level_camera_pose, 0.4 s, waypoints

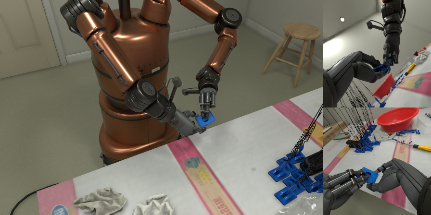R 119 571 570, 64 50 58, 45 38 -81, 21, tips 12 16 105, 13 60 105, 5 38 53, -8 37 47. L 137 565 595, -7 46 -88, 13 88 45, 11, tips 12 -28 104, 18 -51 105, 5 -52 105, -8 -34 53. Camera 678, 0 67 75, 100 0 0
R530643393564550558545538419021t500500500i500500500m500500500r500500500 L534641399493546412513588545011t500500500i500500500m500500500r500500500

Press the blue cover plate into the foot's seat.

R530643393564550558544538419005t501520495i503478493 L534641399493546412513588545000t507459472i498521489m499522487r500499495
